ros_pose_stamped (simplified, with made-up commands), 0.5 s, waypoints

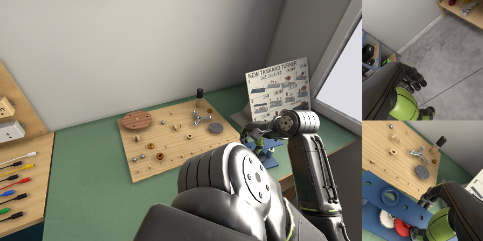R -38 -564 115, -1 -1 -100, 61 -79 0, 38, tips 15 20 124, 24 73 125, 7 74 125, -10 42 56, -22 42 51. L 221 533 284, 1 0 -100, -71 -71 -1, 41, tips 15 -19 124, 21 -75 125, 4 -75 125, -13 -75 121, -28 -76 109. Base. Head -70 40. Camera 46 -79 596, 26 -72 -64, -94 -34 0
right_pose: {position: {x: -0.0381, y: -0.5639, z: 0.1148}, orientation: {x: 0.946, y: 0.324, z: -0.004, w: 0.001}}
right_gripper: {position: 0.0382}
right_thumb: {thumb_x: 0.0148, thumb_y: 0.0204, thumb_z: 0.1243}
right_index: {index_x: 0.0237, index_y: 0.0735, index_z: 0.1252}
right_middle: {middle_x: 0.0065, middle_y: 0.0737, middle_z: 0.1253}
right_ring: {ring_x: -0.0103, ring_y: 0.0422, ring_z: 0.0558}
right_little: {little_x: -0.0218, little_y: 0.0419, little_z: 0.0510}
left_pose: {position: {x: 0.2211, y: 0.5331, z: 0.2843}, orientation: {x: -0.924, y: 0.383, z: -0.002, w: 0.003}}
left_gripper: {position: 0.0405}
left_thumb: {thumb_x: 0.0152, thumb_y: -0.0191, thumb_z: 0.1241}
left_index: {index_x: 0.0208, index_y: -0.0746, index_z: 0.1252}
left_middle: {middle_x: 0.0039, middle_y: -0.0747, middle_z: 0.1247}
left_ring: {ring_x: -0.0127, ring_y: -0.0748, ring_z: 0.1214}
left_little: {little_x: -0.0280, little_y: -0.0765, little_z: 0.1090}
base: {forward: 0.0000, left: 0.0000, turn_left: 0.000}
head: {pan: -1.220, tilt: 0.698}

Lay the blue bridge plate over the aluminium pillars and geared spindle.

right_pose: {position: {x: -0.0365, y: -0.5644, z: 0.1023}, orientation: {x: 0.947, y: 0.320, z: -0.004, w: -0.003}}
right_gripper: {position: 0.0237}
right_thumb: {thumb_x: 0.0187, thumb_y: 0.0494, thumb_z: 0.1163}
right_index: {index_x: 0.0223, index_y: 0.0594, index_z: 0.1222}
right_middle: {middle_x: 0.0055, middle_y: 0.0593, middle_z: 0.1207}
right_ring: {ring_x: -0.0105, ring_y: 0.0423, ring_z: 0.0557}
right_little: {little_x: -0.0213, little_y: 0.0419, little_z: 0.0509}
left_pose: {position: {x: 0.2213, y: 0.5331, z: 0.2842}, orientation: {x: -0.924, y: 0.383, z: -0.002, w: 0.004}}
left_gripper: {position: 0.0404}
left_thumb: {thumb_x: 0.0152, thumb_y: -0.0192, thumb_z: 0.1241}
left_index: {index_x: 0.0211, index_y: -0.0748, index_z: 0.1250}
left_ring: {ring_x: -0.0125, ring_y: -0.0746, ring_z: 0.1211}
left_little: {little_x: -0.0279, little_y: -0.0765, little_z: 0.1090}
base: {forward: -0.0001, left: -0.0001, turn_left: 0.000}
